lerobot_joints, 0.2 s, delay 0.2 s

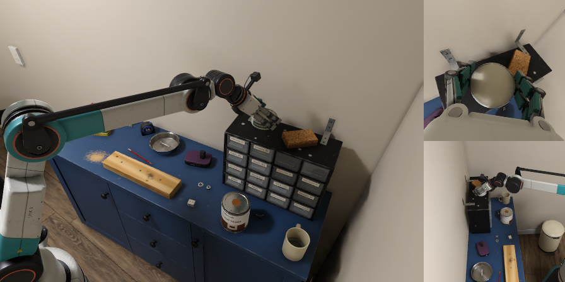R joints -18 27 96 -12 43 -164, 859 232 384, 74 9 -67, 13 -99 0, 90. Torso joints 14. Camera 449 -493 974, 21 72 -66, 96 -28 0
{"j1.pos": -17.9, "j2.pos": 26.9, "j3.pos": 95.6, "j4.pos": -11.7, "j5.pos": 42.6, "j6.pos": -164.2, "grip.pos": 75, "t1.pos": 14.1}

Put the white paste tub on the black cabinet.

{"j1.pos": -17.9, "j2.pos": 31.2, "j3.pos": 95.9, "j4.pos": -11.4, "j5.pos": 42.2, "j6.pos": -165.0, "grip.pos": 70, "t1.pos": 14.1}
